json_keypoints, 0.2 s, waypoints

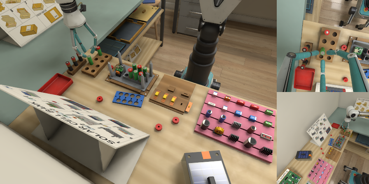R 508 -475 915, 0 0 -100, 34 94 0, 29, tips 0 -21 199, 18 10 199, -18 10 199. Base. Camera 939 54 1409, -52 -32 -79, -45 89 -7
{"arm": {"points": [507.5, -475.2, 1034.5, 499.3, -498.0, 914.5, 515.9, -452.2, 914.5], "thumb": [0.0, -21.0, 198.9], "index": [17.5, 10.3, 199.3], "middle": [-18.4, 10.3, 199.3]}, "base": [0.0, 0.0, 0.000]}

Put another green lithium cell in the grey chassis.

{"arm": {"points": [507.5, -474.6, 1011.9, 499.2, -497.4, 891.9, 515.8, -451.7, 891.9], "thumb": [0.0, -21.1, 198.9], "index": [17.7, 10.2, 199.2], "middle": [-18.5, 10.3, 199.3]}, "base": [0.0, -0.1, 0.000]}
